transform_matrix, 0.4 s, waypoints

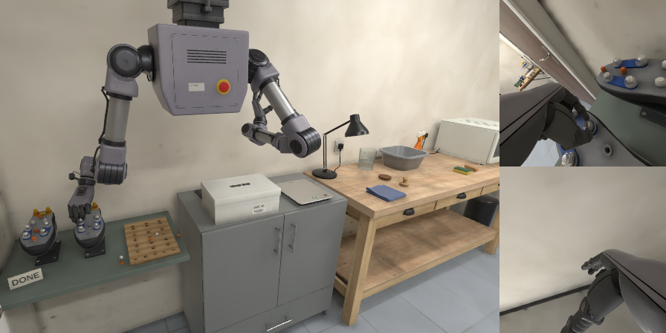R 237 -423 664, 2 -73 68, 82 40 41, 96, tips 15 -12 123, 26 105 124, 5 106 125, -16 106 122, -40 102 103. L 242 440 191, 0 0 -100, 88 -47 0, 6, tips 15 -31 125, 22 -61 125, 5 -44 74, -11 -40 66, -27 -38 59. Base. Camera -971 302 813, 83 -43 -34, -45 -89 3
right matrix: 0.575 0.818 0.019 0.237 -0.552 0.404 -0.730 -0.423 -0.604 0.409 0.684 0.664; gripper: 0.096; thumb: 0.015 -0.012 0.123; index: 0.026 0.105 0.124; middle: 0.005 0.106 0.125; ring: -0.016 0.106 0.122; little: -0.040 0.102 0.103
left matrix: 0.466 0.885 0.004 0.242 0.885 -0.466 -0.002 0.440 0.000 0.004 -1.000 0.191; gripper: 0.006; thumb: 0.015 -0.031 0.125; index: 0.022 -0.061 0.125; middle: 0.005 -0.044 0.074; ring: -0.011 -0.040 0.066; little: -0.027 -0.038 0.059
base: 0.000 0.000 0.000

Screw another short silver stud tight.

right matrix: 0.568 0.823 0.016 0.237 -0.548 0.393 -0.738 -0.423 -0.613 0.411 0.674 0.664
left matrix: 0.679 0.735 0.003 0.242 0.735 -0.679 -0.003 0.440 0.000 0.004 -1.000 0.191; gripper: 0.000; thumb: 0.016 -0.043 0.121; index: 0.021 -0.051 0.122; middle: 0.005 -0.044 0.071; ring: -0.011 -0.040 0.063; little: -0.027 -0.038 0.056
